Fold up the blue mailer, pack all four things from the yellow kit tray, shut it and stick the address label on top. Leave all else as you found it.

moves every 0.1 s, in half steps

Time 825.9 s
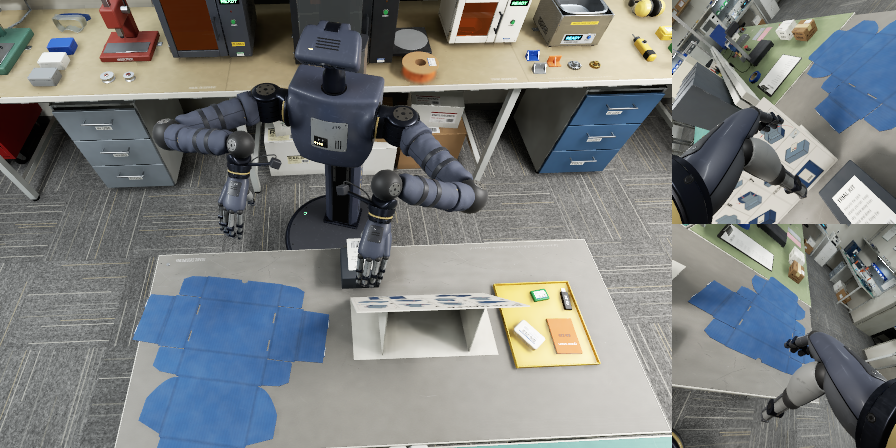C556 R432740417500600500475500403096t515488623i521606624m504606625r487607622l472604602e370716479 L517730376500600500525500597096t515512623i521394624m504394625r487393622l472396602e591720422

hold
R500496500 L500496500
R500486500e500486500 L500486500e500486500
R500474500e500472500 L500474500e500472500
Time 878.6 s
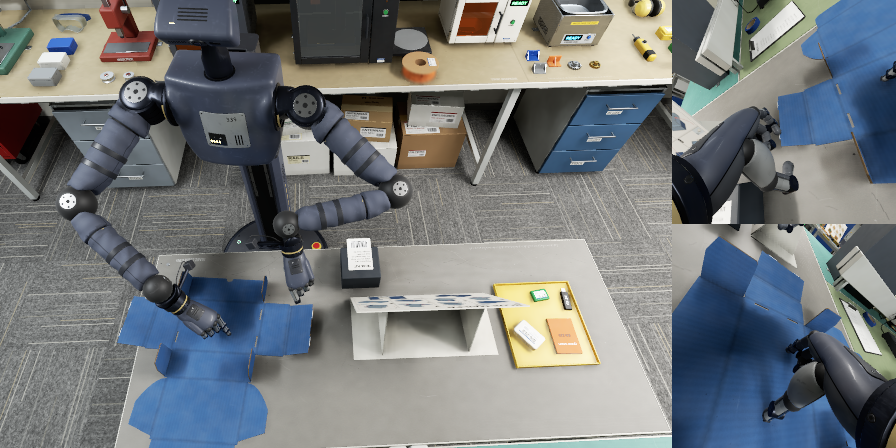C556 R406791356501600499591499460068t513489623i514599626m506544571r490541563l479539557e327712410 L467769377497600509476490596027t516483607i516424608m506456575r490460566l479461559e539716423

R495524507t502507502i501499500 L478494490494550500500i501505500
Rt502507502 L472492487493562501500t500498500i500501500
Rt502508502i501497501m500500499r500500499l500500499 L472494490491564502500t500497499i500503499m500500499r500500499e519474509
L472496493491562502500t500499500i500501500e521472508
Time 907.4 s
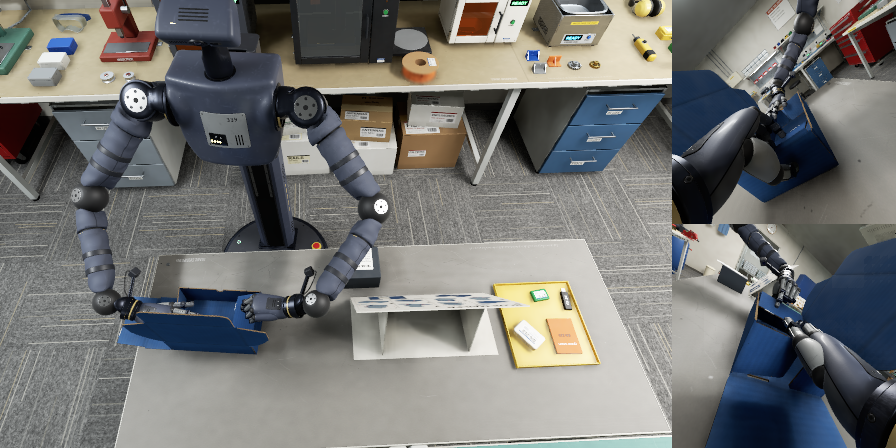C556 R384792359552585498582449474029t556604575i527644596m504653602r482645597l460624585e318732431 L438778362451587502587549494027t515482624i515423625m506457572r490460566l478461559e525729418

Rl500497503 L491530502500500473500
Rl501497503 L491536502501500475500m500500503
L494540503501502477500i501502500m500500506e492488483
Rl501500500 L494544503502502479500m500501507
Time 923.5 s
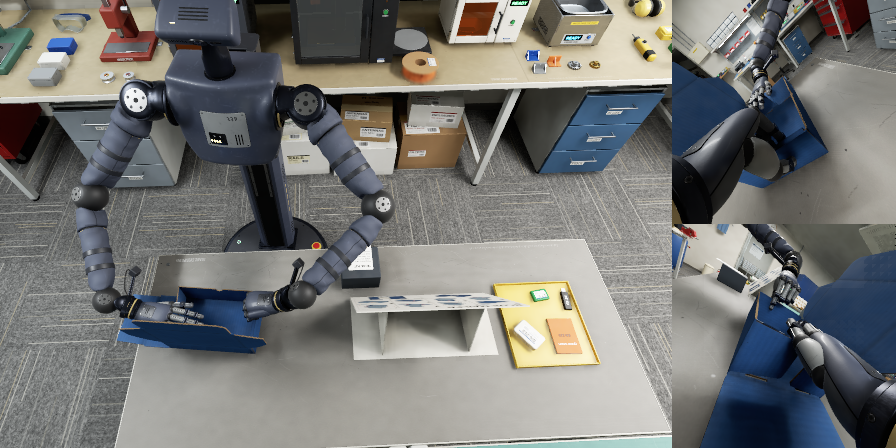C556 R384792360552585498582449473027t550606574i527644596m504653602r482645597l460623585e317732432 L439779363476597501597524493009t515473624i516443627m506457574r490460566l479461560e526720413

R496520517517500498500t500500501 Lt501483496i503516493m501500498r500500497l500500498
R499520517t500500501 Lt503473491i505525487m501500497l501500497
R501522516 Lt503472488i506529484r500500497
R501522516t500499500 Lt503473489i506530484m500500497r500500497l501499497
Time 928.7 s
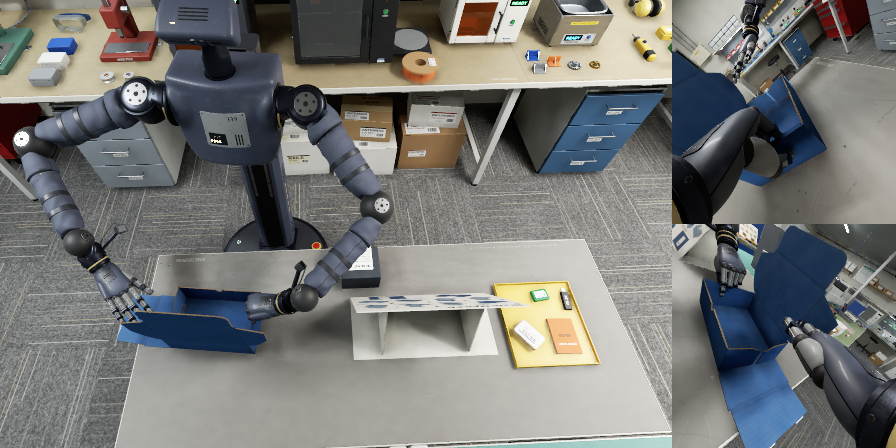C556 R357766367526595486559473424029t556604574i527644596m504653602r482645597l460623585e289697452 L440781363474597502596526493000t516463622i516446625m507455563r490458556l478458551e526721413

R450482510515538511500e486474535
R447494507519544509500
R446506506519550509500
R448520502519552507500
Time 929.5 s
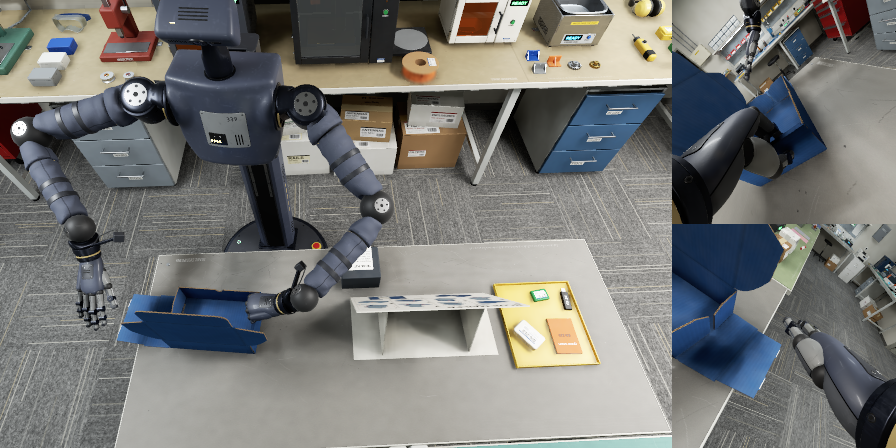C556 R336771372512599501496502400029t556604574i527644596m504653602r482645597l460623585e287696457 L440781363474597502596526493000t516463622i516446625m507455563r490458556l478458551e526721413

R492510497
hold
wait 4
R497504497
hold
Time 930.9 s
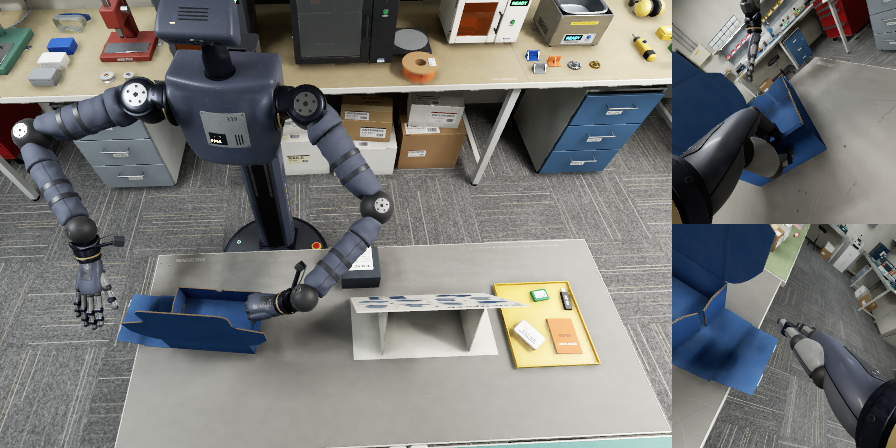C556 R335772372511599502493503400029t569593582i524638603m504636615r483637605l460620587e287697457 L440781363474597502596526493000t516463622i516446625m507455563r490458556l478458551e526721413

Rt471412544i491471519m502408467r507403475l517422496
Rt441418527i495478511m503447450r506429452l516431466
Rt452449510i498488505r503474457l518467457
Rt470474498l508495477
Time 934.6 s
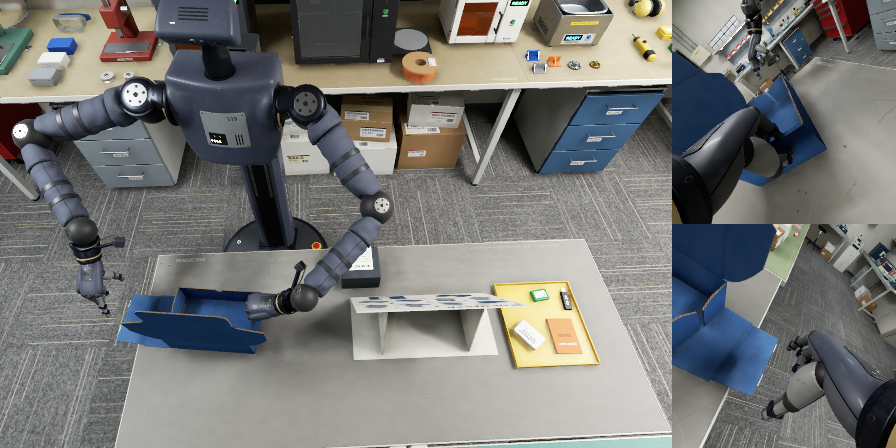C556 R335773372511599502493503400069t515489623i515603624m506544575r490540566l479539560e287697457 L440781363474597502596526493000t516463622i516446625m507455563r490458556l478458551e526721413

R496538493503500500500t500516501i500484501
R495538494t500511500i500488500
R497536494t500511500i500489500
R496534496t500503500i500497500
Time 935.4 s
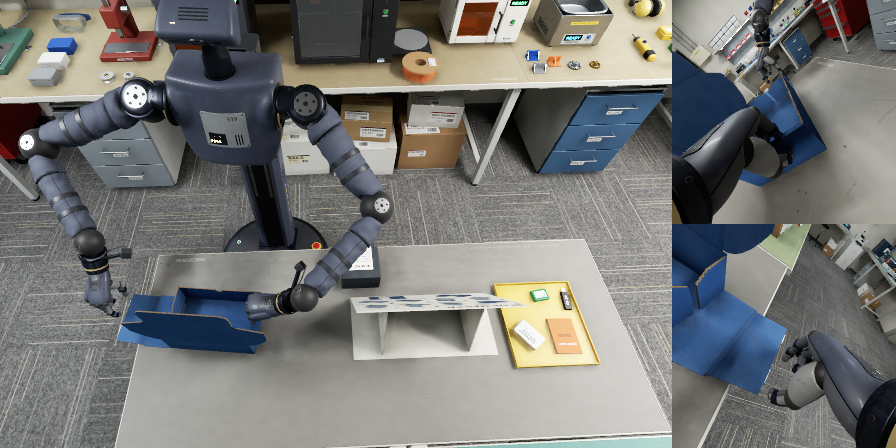C556 R334786371511599503493504400032t515514625i515578626m506544574r490540566l479539559e290703454 L440781363474597502596526493000t516463622i516446625m507455563r490458556l478458551e526721413

R502524496i500498500m500500501r500501500l500500501
R503522497t500501500i500497500
R513512496500500497500t501511498i501487498m500500499r500500498l500501499
R524498494499500493500t500501500i499500500m501500500r500499500l501500500
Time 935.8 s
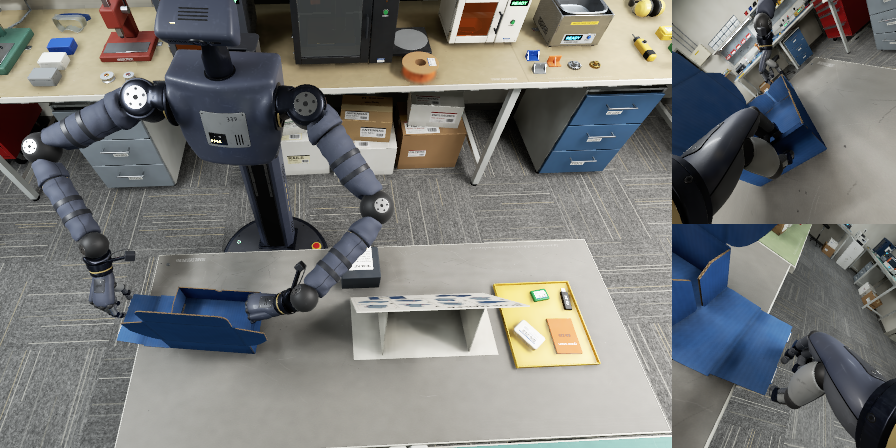C556 R337790371512599503493504400021t515520624i516570625m506544574r490540565l478539559e290705453 L440781363474597502596526493000t516463622i516446625m507455563r490458556l478458551e526721413

R527480494498502480500i499503500r500500501
R527470494499502469500i499507501m500500501r500500501l500500501
R544474492499500469500t503498500i501506500e496486498
R560484492498500474500
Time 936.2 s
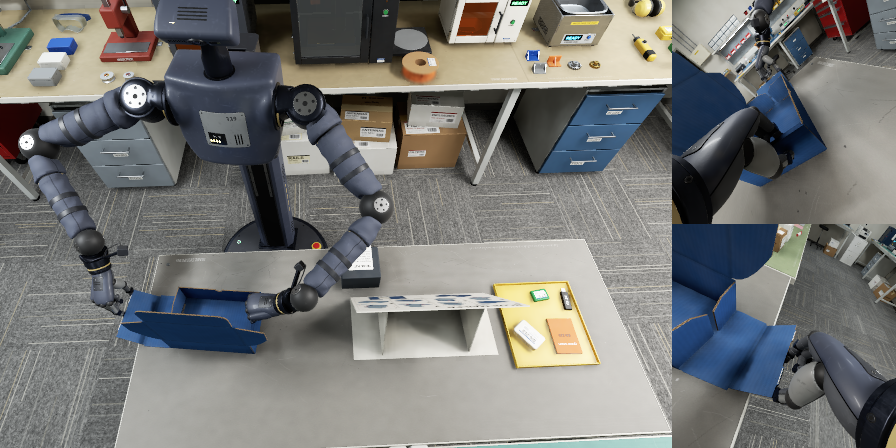C556 R343784370530595501492504400027t513518624i514576625m506543574r490540566l478539560e289703454 L440781363474597501596526493000t516463622i516446625m507455563r490458556l478458551e526721413

R568484492t504499500
R564478493t503500500
R556466493501498504500t501504500i500498500l501500499
R550456493501498507500t500509499i501492500m500500497r500500497l501500498
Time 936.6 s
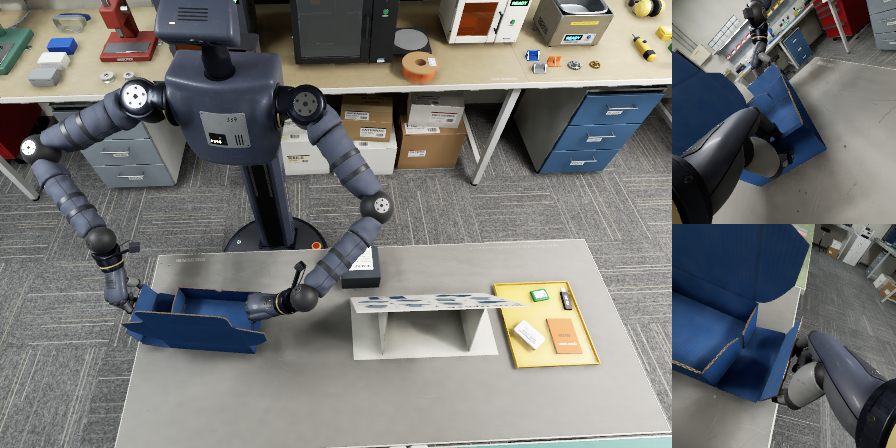C556 R356778369532595501492504400027t514518624i515577625m506543574r490540566l479539560e291705450 L440781363474597502596526493000t516463622i516446625m507455563r490458556l478458551e526721413

R547450492502498509500t501512499i501489499l501500497
R547450492501498510500m500500497r500500497
R550452495501484513500t501503500i500495500m500500497r500500497l500500497
R548456497499468514500t501497500i500501500m500500497r500500497
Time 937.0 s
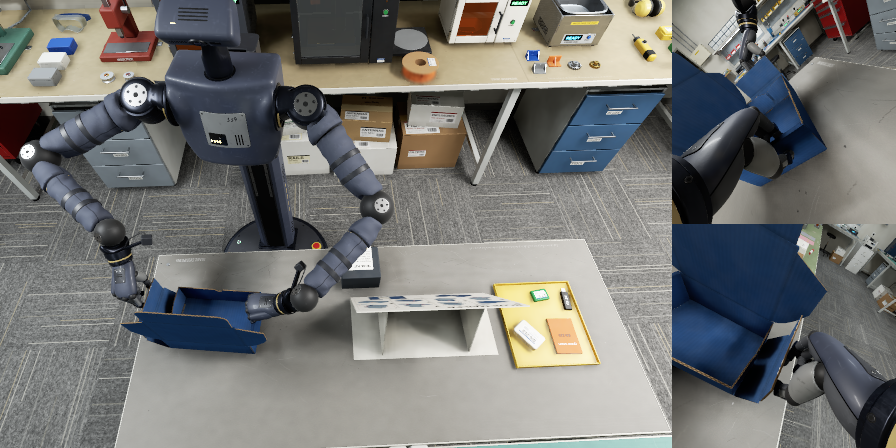C556 R366767369524597503500503400013t515527623i515568625m506543570r490540562l479539556e293704444 L440781363474597502596526493000t516463622i516446625m507455563r490458556l478458551e526721413

R543470499492454512500t500495500i500503500m500500497r500500497l500500498
R532486503487446509500t500491501i500508501m500501503r500500502l500500502
R524496503483444505500i500508501m500500506r500500503
R513498499487464501500i500507501
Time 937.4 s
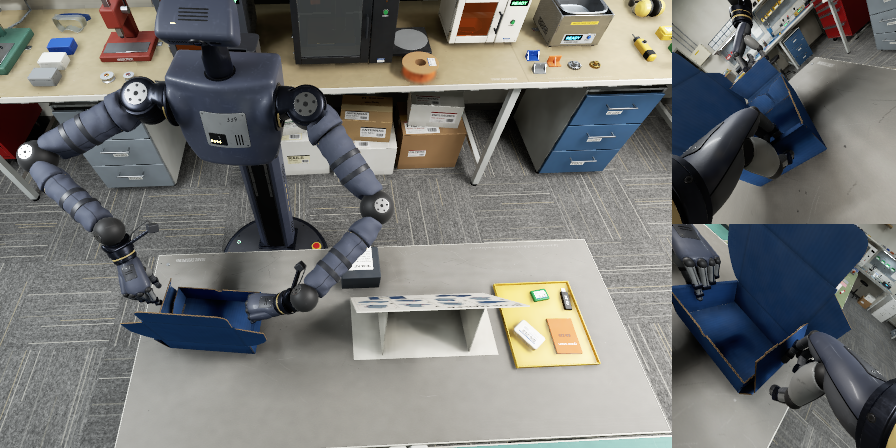C556 R372764370516599501536494407026t515519624i515575625m506544573r490540563l479539557e294702442 L440781363474597502596526493000t516463622i516446625m507455563r490458556l478458551e526721413

Rr500500502l500500502
R500502494501498499500r500500502l500500502
hold
R499504496
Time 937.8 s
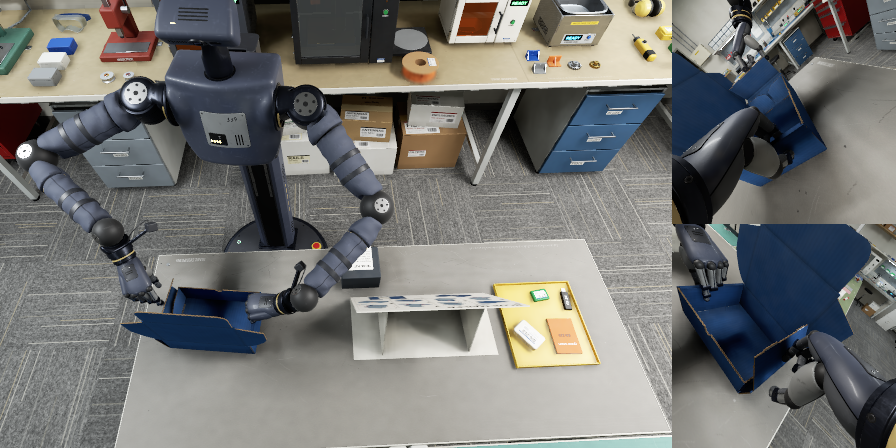C556 R372763369517599501538494408028t515518625i515577626m506543574r490540565l478539559e294702442 L440781363474597502596526493000t516463622i516446625m507455563r490458556l478458551e526721413

R499502496i500501500 L499502496
hold
hold
Ri499500500
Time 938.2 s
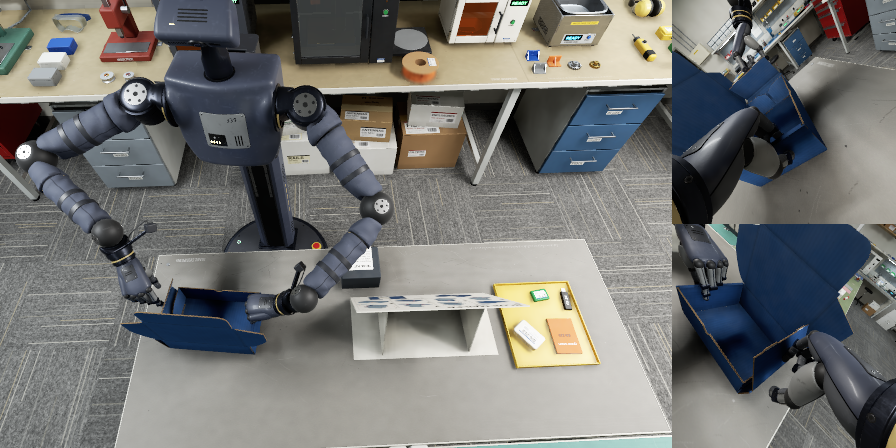C556 R372764369517599501538494408028t515517625i515577626m506543574r490540565l478539559e294702442 L440781362474597502596526492000t516464622i516446625m507455563r490458556l478458551e526721413

hold
Ri500499500
hold
R501502499500498500500
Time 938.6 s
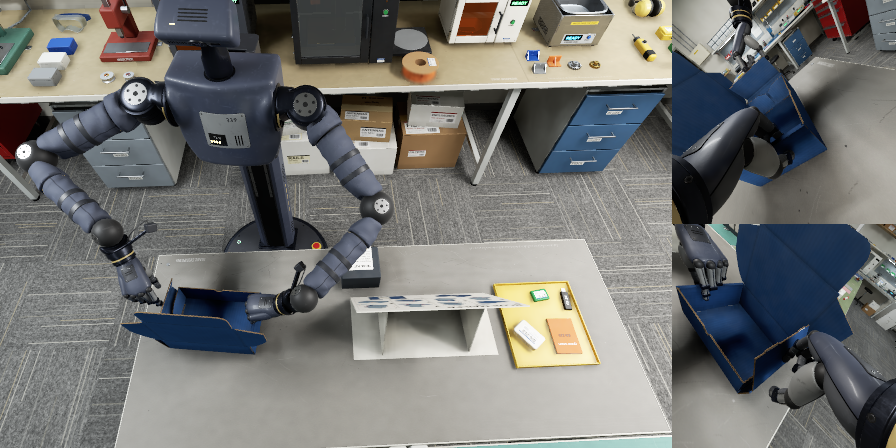C556 R372763369517599501538494408028t515517625i514577626m506543574r490540565l478539559e294702442 L440781362474597502596526492000t516464622i516446625m507455563r490458556l478458551e526721413

R508504503490476498500i501499500 L497514500
R517508507479448495500 L497524500
R515510505476444495500e496480498 L497526500
R511510498481454493500i500499500 L496524501500500500500
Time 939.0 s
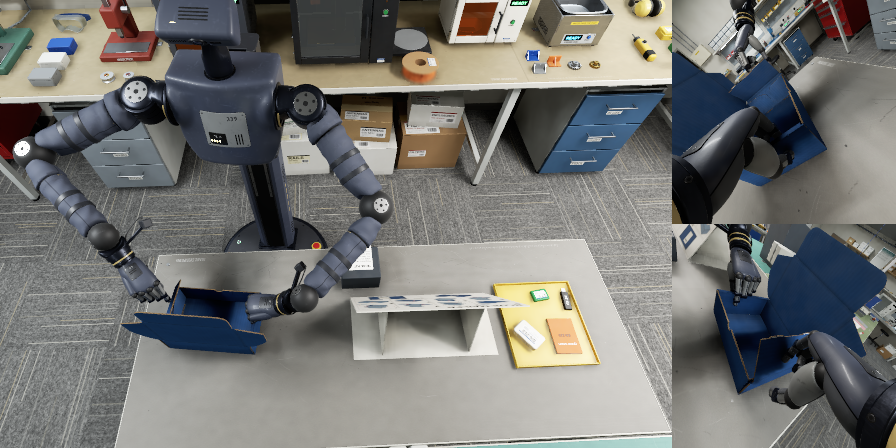C556 R375764370521598493565481426027t515517625i515576625m506543574r490540565l478539559e293699442 L440781362474597501596526493000t516464622i516446625m507455563r490458556l478458551e525722413

R509510495483462493500
R507512493485464492500 L497524500
R507514493486466488500e507540507
R507516493488468487500e512562513
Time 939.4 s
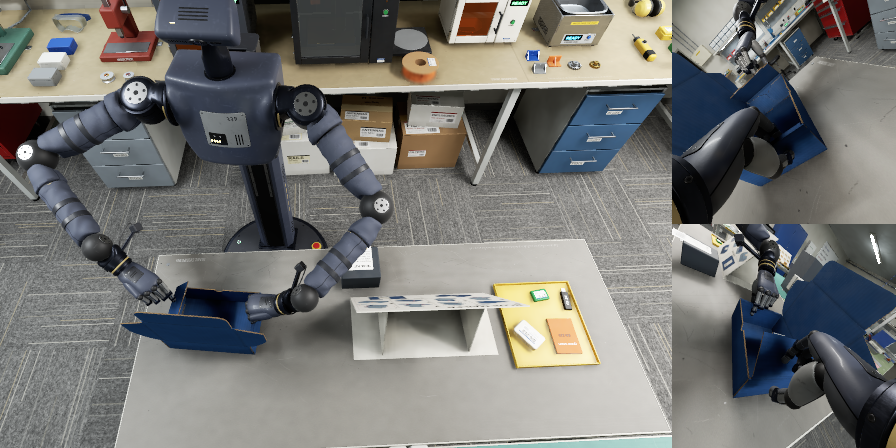C556 R377766369530595489579469448026t515517625i515574625m506543574r490540565l478539559e294702442 L440781362474596501596526493000t516464622i516446625m507455563r490458556l478458551e526722413

R507518493487466485500i501501500e518572514
R510524491485458481500e531582504
R512532489484448477500i501502500
R513542488487448477500
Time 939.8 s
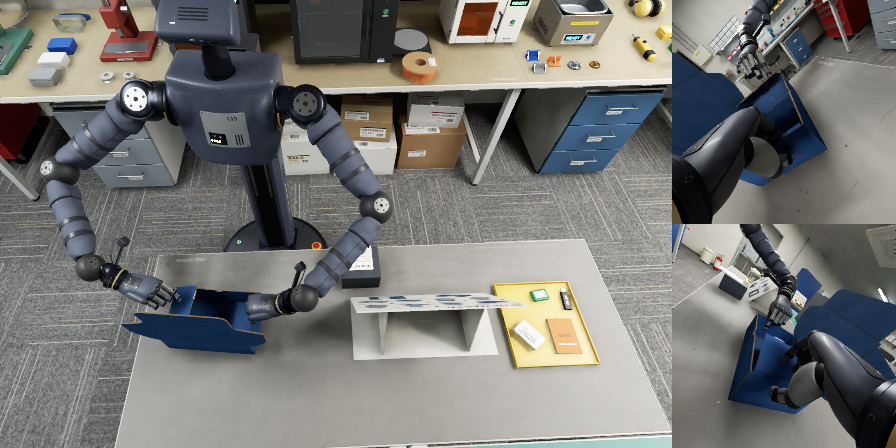C556 R379770368547588490585452479027t515517625i515575625m506543574r490540565l478539559e300718442 L440781362474596501596526493000t516464622i516446625m507455563r490458556l478458551e526722413

R513546488493456480500i500502500
R510534491496474487500
hold
hold
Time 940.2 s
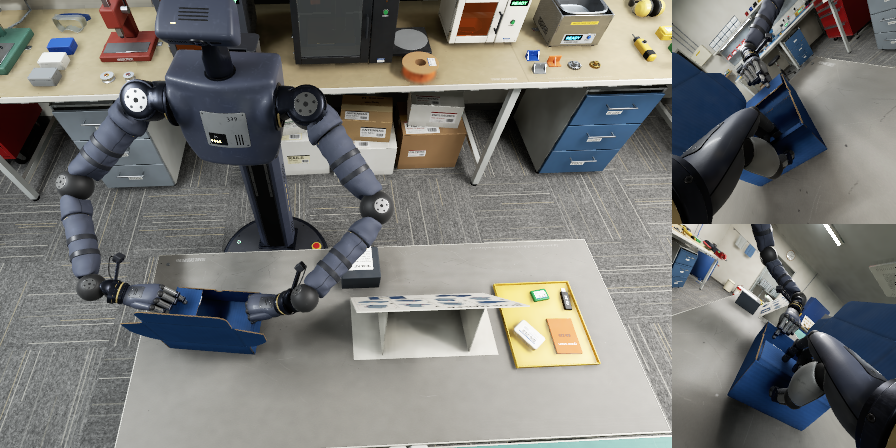C556 R381775367555583495583445494028t515517625i515577625m506543574r490540565l478539559e308726437 L440781362474596501596526493000t516464622i516446625m507455563r490458556l478458551e526722413

hold
hold
R501516499501498504500
R503524497501500507500i500499501
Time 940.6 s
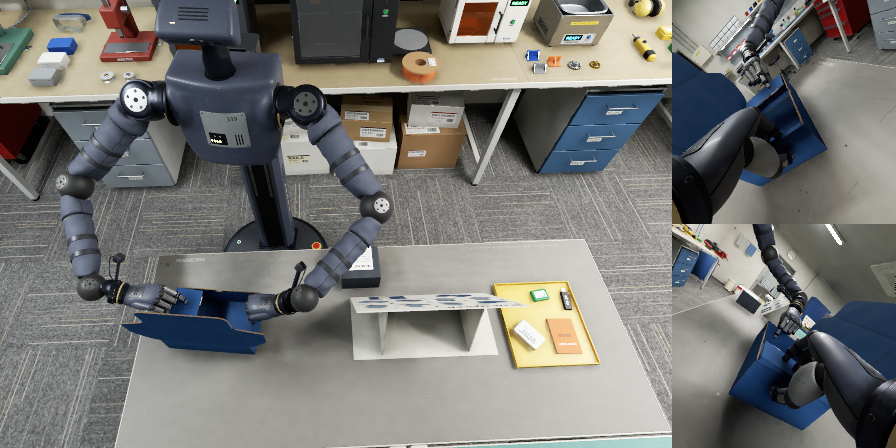C556 R381776367554584495584446494028t515517625i515577625m506543574r490540565l478539559e308726437 L440781362474596501596526493000t516464622i516446625m507455563r490458556l478458551e526722413

R504530496502500514500
R506530497503500521500i500498501
R506526497503500524500i500497500
R506528497504500526500t500501500
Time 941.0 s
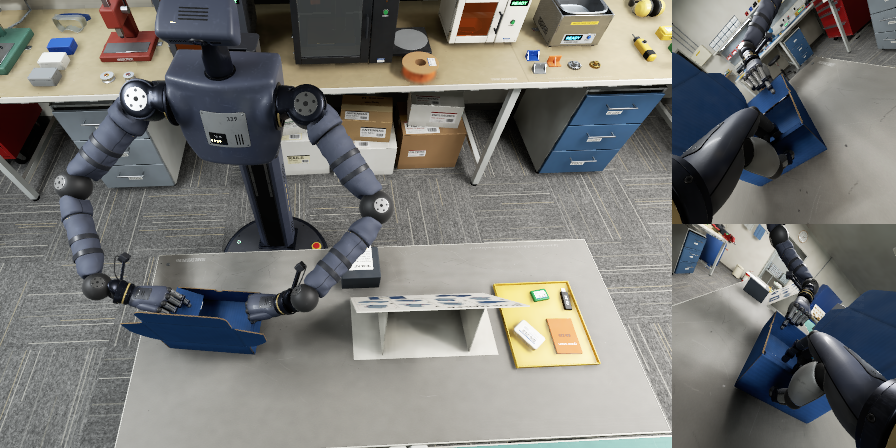C556 R382780367542591495590458493027t515517625i515576626m506544571r490540565l478539559e309725435 L440781362474596501596526493000t516463622i516446625m507455563r490458556l478458551e526722413

R506534497505500523500
R503536497505500520500e504490483
R501538499503500516500m500499507e505492485
R500540497504498513500e508500490
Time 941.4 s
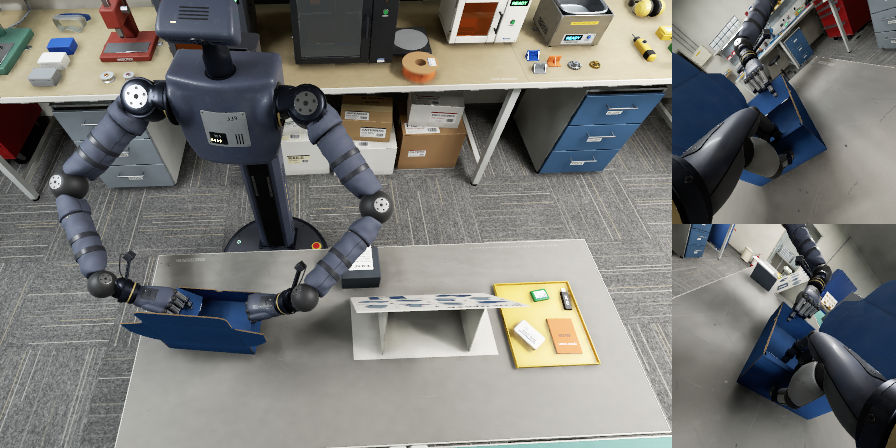C556 R383781366530595495595469493027t515517625i515575626m507543566r490540565l478539559e308721432 L440781362474596501596526493000t516463622i516446625m507455563r490458556l478458551e525722413

R499542499505498509500m499498509r500501501
R499542499505500506500i500500499m499498510
R497542500m499499511r499501502
Rm500500513
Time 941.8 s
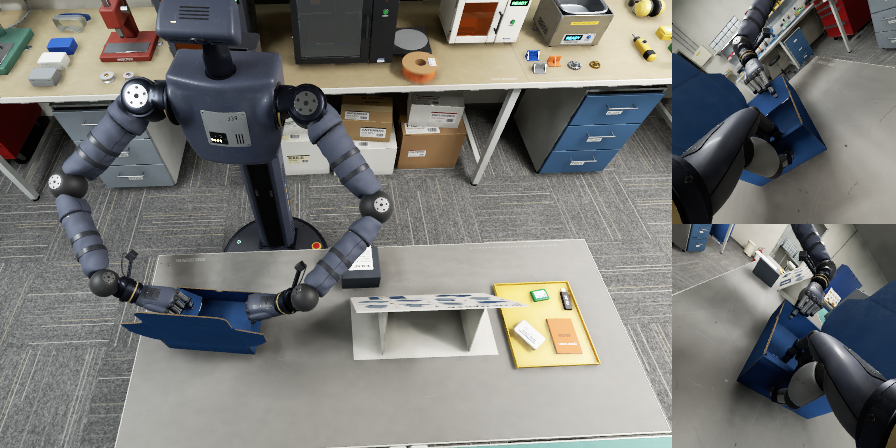C556 R383782366527596495596472492027t515517625i515575625m506542565r490540565l478539559e308720431 L440781362473596500596526493000t516463622i516446625m507455563r490458556l478458551e525722413

Rt500502499m500500514
Rm500500515r500500502
R496536501t500506499i500496500m499502514r500500501
R494516500t501518497i502485497m500501508r500500499l501500498
R492498500507498502500t501520497i502482497m500501504r500500497
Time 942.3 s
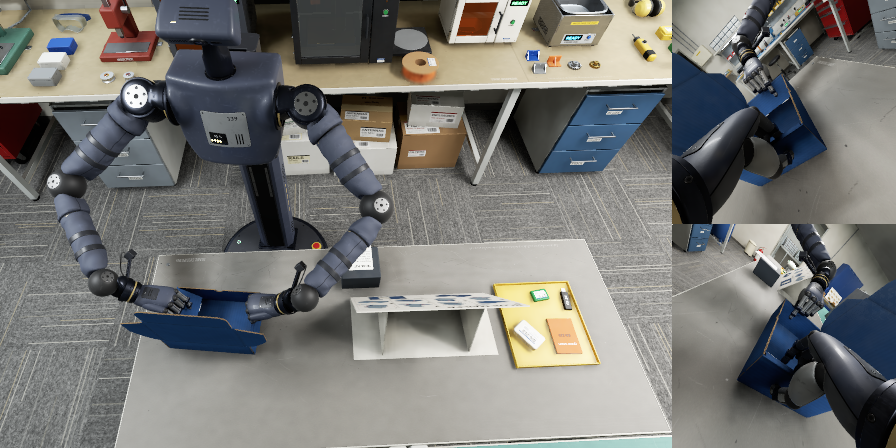C556 R382781367526596496596473493019t515522624i516569624m506543568r490541565l479539559e308720431 L440781362473596501596526493000t516463622i516446625m507455563r490458556l478458551e526722413

R492494500t501512498i501490498m500501501l501500497
R493494498t501514497i500493499r500500497
R493496498503500500500t501514497i500494499m500500498r500500497l500500498
R492500497i501492499l500501498
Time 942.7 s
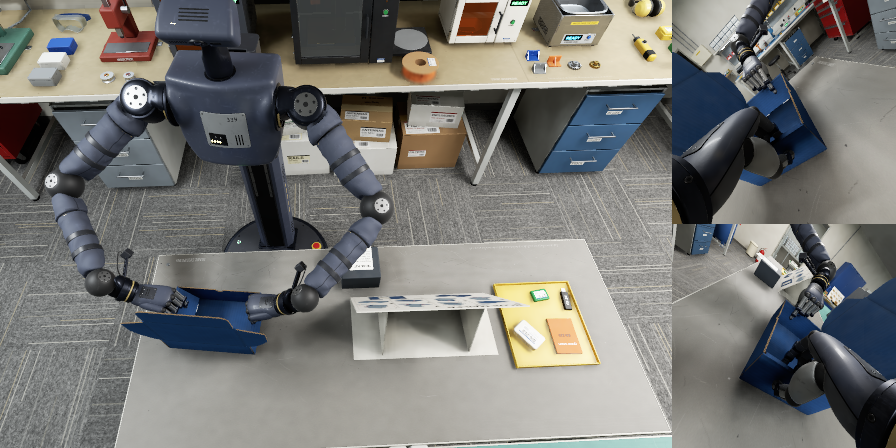C556 R381780367526597498596474493013t515527623i515567624m506544568r490540562l479540556e307719431 L440781362474596501596526493000t516464622i516446625m507455563r490458556l478458551e526722413

R492504497t502511498i502489498r500501498
R490504498t502511498i502487497
R490502498t502512497i502485496r500501499
R492500497t502512497i502484495m500500499l500500499
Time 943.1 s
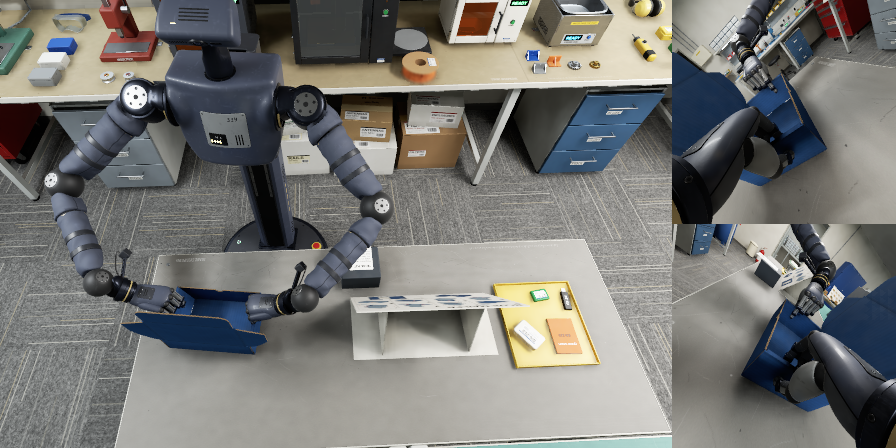C556 R380780367526597498596474492005t515533623i516563624m506544567r490541560l479540555e306719432 L440781362473596501596527493000t516463622i516446625m507455563r490458556l478458551e526722413

Rt502512496i502484495r500501499
R494498497t502513496i502483494
Rt502514496i502482494r500500499
Rt503515495i503480493m500501499r500500499
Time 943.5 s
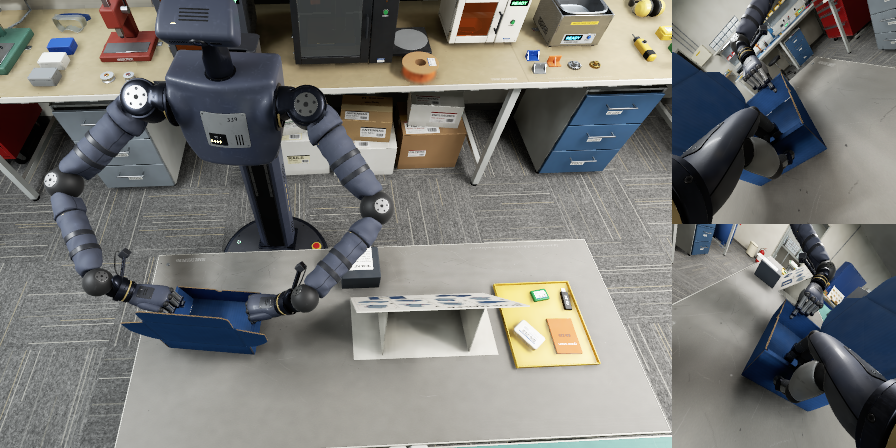C556 R379780367526597498596474492003t515534623i515562624m507544566r490542559l478540554e306718432 L440781362473596501596527493000t516464622i516446625m507455563r490458556l478458551e526722413

Rt503517494i504479492l500500499
Rt503519493i504478491r500500499l500501499
Rt503520493i503477491m500500499
Rt502520492i502476490r500501499
R496500498500500497500t502521491i502475489m500500499r500501499l501500499
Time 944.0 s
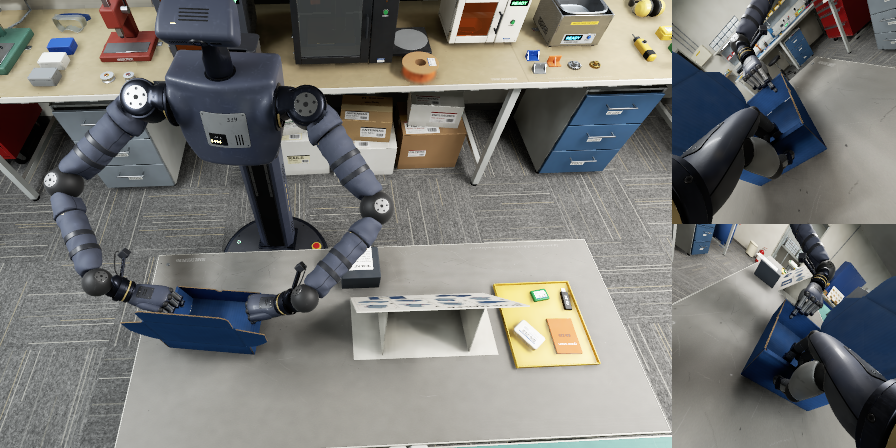C556 R379780367526597498596474492003t516535623i517562625m507544565r490542558l478541553e306718432 L440781362473596501596527493000t516464622i516446625m507455563r490458556l478458551e526722413

R494500497498500489500t503522491i503474488m500500499r500501498
R492502497500500479500t503523490i503473487m500500499
R492504500500500473500t501524490i500471486m500500499
R492504497499500472500
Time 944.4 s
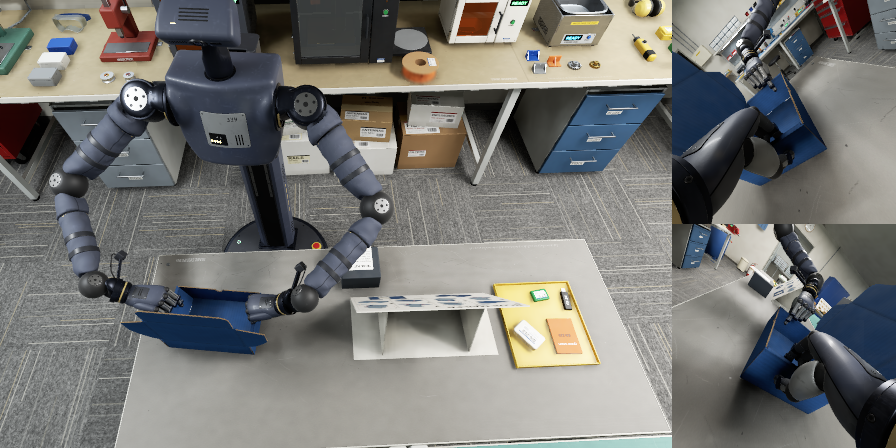C556 R379780367540592497591460492002t515536623i516563625m507545564r490543557l479541552e307722435 L440781362473596501596527493000t516464622i516446625m507455563r490458556l478458551e526722413

R493502495498500474500e508520509 L496524501
R496502496500500479500e507514505
R496502496499500487500t504522491m500501499l500501499
hold
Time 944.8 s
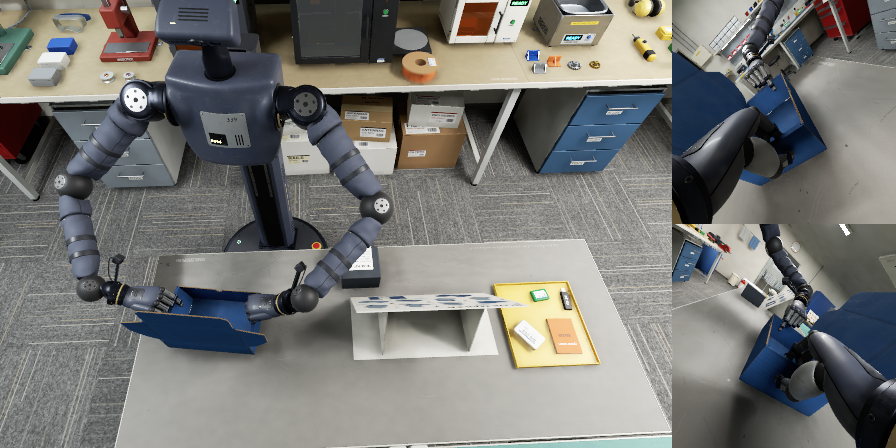C556 R378780367550586496586450493003t516537622i517564626m507545563r490543556l479542551e308725436 L440781362473596501596527493000t516464622i516446625m507455563r490458556l478458551e526722413

hold
R502502496501500510500t503516494i503476490
R504502496502500520500t501506498i501492497
R507500496503500524500t499499500i499501500
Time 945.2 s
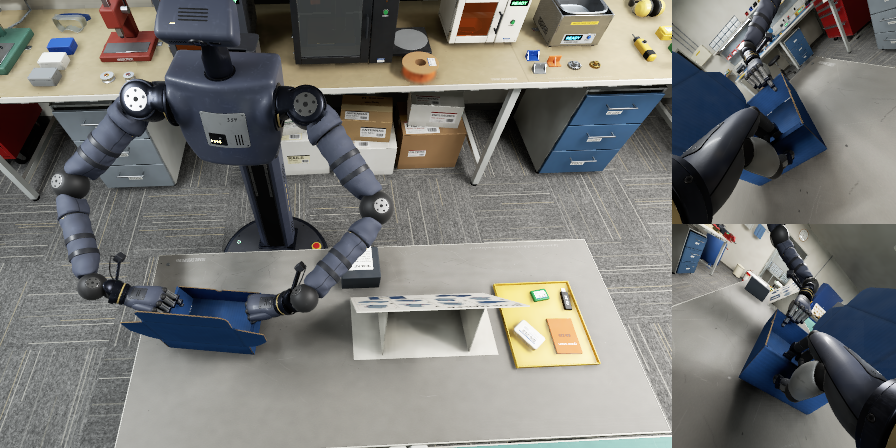C556 R379780367541591496591459493004t517535623i518563625m507546563r490543556l478542551e307723435 L440781362474596501596526493000t516464622i516446625m507455563r490458556l478458551e526722413

R509500498503500527500t499498500i499503500
R509498498503500527500i499504500
R506498495502500526500t500501499
R503500494501500516500t500502499i500499500
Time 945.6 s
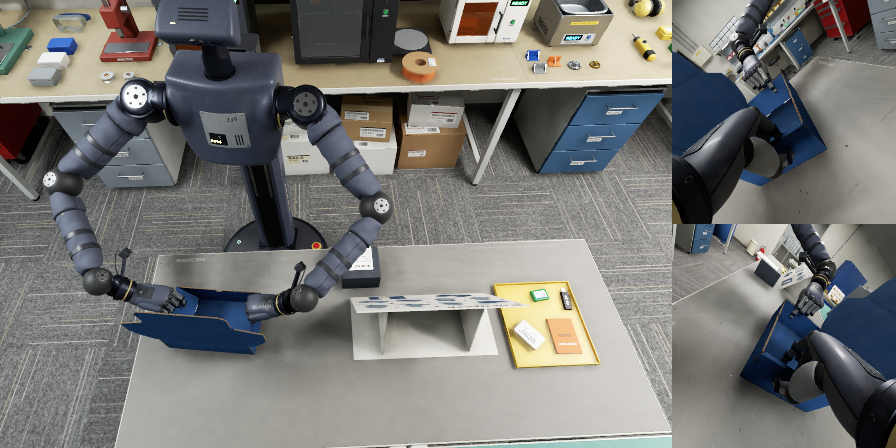C556 R380779367523597498597477492011t516530623i517569626m507546563r490543556l478542551e306718432 L440781362473596501596526493000t516463622i516446625m507455563r490458556l478458551e526722413

R502502496t500503499
R499504496501500501500t499499501i498499500m500498511r500497510l501497509
Rt500503500i499495498m500498510r500498509l501497508
Rt500505499i499493498m500499505r500499504l500499504
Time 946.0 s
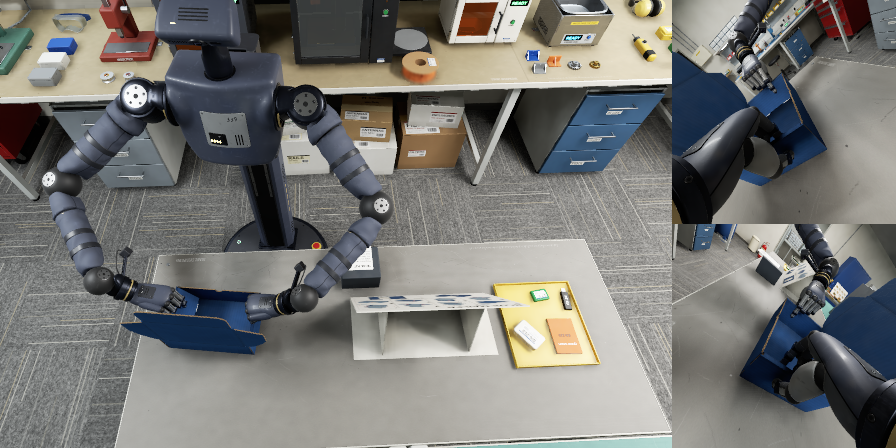C556 R380779367522597498597478492011t515530624i516568625m507543572r490540564l479539558e306717431 L440781362473596501596526493000t516463622i516446625m507455563r490458556l478458551e526722413

Rt501507498i501492498m500500498r500501498l500501498
R497504497500500492500t501516495i502484495
R494504497500500482500t502525491i504475491m500500497r500500497l500500498
R492506497500500476500t503528489i504475490m500500497l500500498
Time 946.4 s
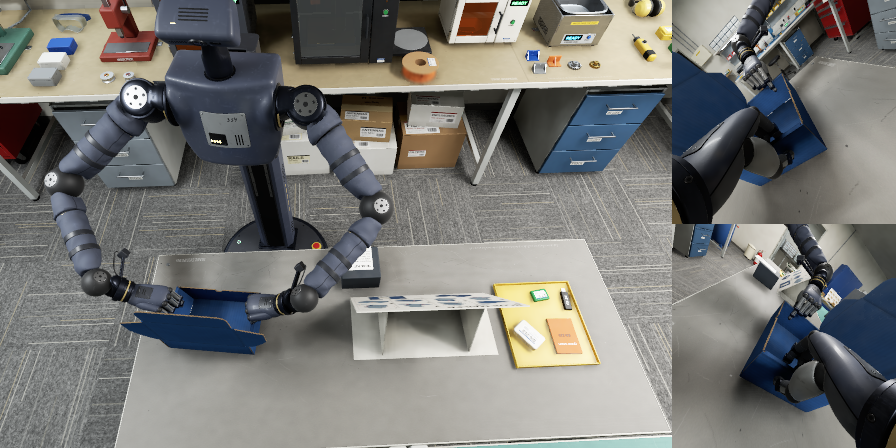C556 R379780367530595497595470492002t516535623i517561624m507543568r490541561l479540555e306719433 L440781362474596501596526493000t516463622i516446625m507455563r490458556l478458551e526722413

R494504497498500474500t503527488m500500497r500500497l500501498
R497504497498500474500t503525489i503477490m500500497l501501498
R497504497498498477500r500501497l500501498e507518510
R499504499498498480500t502523490m500501498l500501498
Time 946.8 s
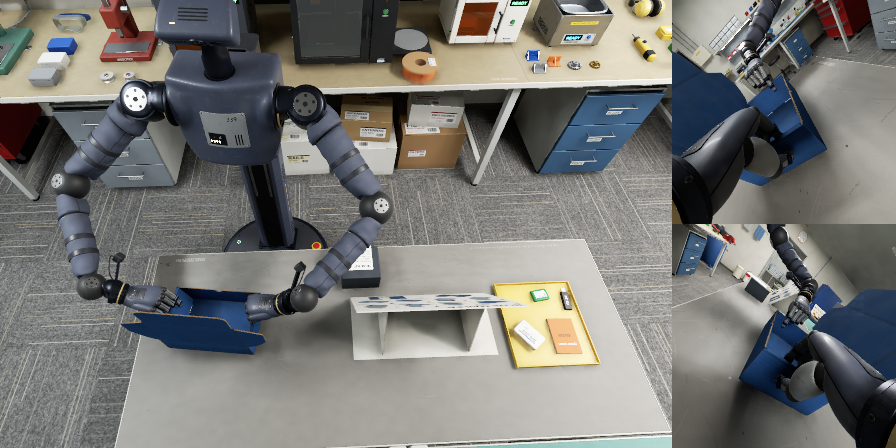C556 R378780367544590496589456493001t515537622i515562624m507544565r490541558l479541553e307724436 L440781362474596501596526493000t516463622i516446625m507455563r490458556l478458551e526722413

R500504497498500483500i505475489m500501498r499501498
R502502496501500489500
hold
hold
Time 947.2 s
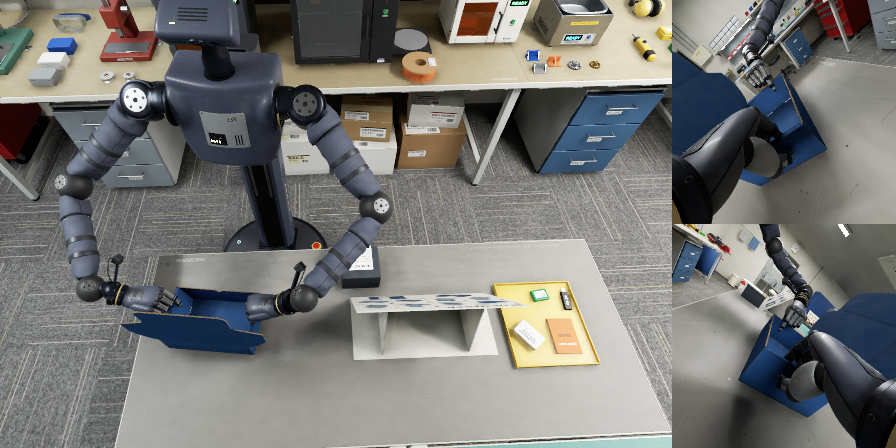C556 R378780367551586496586449493001t515538622i515563625m507544563r490542556l478542551e308726437 L440781362474596501596526493000t516463622i516446625m507455563r490458556l478458551e526722413

R507500496501500513500t503518493i504479491r500501499
R510500496502500526500t501507498i501492498
R513500496503500530500t500499500i500501500r500499500
R514500495504500531500t500499500i500502500r500499500
